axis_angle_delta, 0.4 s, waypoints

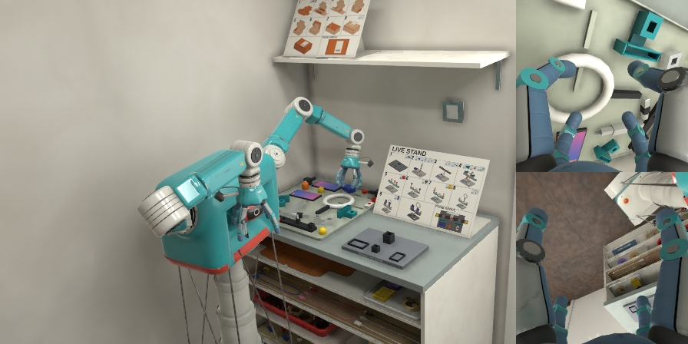R 285 -209 335, 0 0 -100, 0 100 0, 126, tips 0 -73 123, 72 0 123, 0 72 123, -72 0 123. L 183 667 101, -3 -39 -92, 77 -60 23, 72, tips 0 43 123, 43 0 123, 0 -43 123, -43 0 123. Base. Camera 1039 -1264 961, -53 78 -34, 84 53 -11

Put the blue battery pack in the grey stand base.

right position: 0.0 0.0 0.0
left position: -6.2 14.5 -4.5; rotation: 0.96 -0.03 0.26 23.9; gripper: 7.3; thumb: 0.0 0.0 0.0; index: 0.1 0.0 0.0; middle: 0.0 -0.1 0.0; ring: -0.1 0.0 0.0
base: 0.0 0.0 0.0
